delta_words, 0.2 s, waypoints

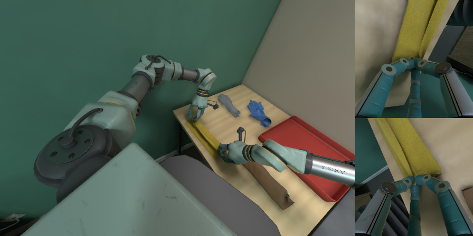R 210 544 241, -34 84 43, 74 52 -43, 2, tips 0 -6 148, 9 6 148, -7 7 148. L 103 545 437, -18 91 -38, -4 -40 -92, 1, tips 0 7 146, 3 -3 146, -13 -4 147. Base. Camera 591, 0 77 64, 100 0 0

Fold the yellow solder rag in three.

R left 3 down 7 near 2 tipnear 1 ccw 1 tipright 1 close 2t500514493i485491491m514489490 L left 5 down 7 near 2 tipaway 2 cw 2 tipright 1 close 1t500491495i488508491m514505493 B500500500
